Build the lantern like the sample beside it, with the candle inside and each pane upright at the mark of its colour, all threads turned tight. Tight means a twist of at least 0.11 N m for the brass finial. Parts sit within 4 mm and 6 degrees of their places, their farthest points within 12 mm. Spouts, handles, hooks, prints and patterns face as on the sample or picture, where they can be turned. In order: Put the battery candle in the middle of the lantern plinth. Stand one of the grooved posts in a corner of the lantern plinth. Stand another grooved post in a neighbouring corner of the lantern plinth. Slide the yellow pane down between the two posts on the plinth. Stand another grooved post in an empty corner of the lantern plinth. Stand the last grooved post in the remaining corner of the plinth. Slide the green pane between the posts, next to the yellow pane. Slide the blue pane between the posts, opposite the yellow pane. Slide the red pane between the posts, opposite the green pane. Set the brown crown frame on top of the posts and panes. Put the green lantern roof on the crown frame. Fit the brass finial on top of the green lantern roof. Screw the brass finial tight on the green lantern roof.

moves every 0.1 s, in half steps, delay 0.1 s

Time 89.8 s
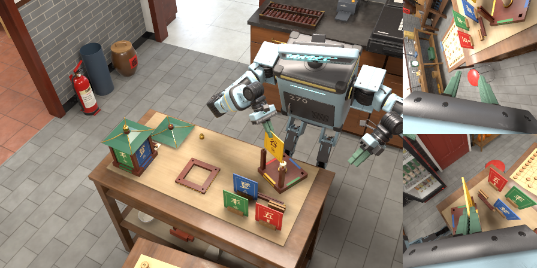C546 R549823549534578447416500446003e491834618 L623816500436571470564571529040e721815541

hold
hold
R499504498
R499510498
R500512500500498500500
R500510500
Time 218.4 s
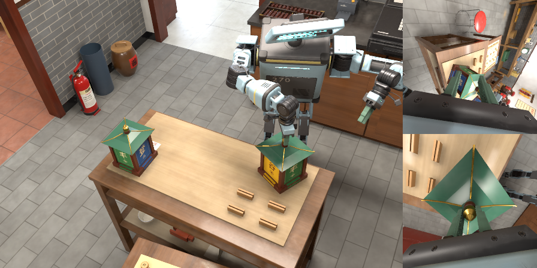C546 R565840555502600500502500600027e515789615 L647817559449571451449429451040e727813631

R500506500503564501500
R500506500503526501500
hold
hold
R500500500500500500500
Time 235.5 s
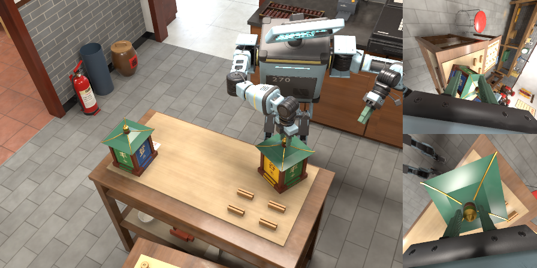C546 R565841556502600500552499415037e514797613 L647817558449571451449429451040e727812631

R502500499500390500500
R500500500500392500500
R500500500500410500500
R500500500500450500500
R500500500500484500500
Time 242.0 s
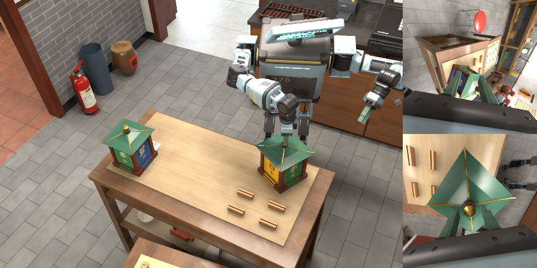C546 R565836555502600500512500599048e516788615 L647817558449571451449429451040e727813631

R488438546e469452525
R481450566e446454532
R479460573e443464531
R482470568e450478526
R486478553e463484521
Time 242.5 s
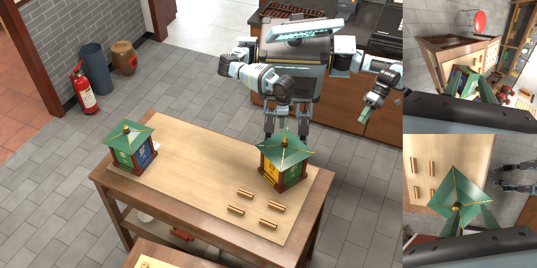C546 R561822570502600500511500599048e506777622 L647817559449571451449429451040e727812631

R491482536
R495490519
hold
R500502500
hold
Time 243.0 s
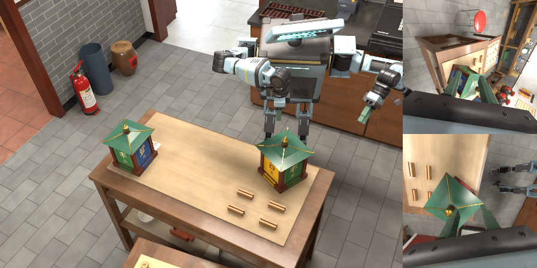C546 R560819577502600500512500599048e500774626 L647817558449571451449429451040e727813631

hold
hold
hold
R500500500
hold
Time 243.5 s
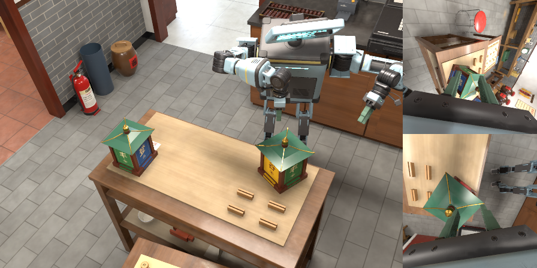C546 R560819577502600500511499599048e500775626 L647817558449571451449429451040e727813631

hold
hold
hold
hold
hold
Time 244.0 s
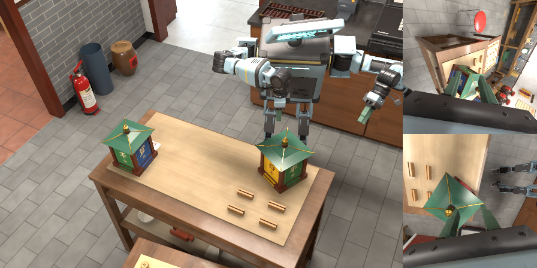C546 R560819577502600500511499599048e500775626 L647817558449571451449429451040e727813631

done
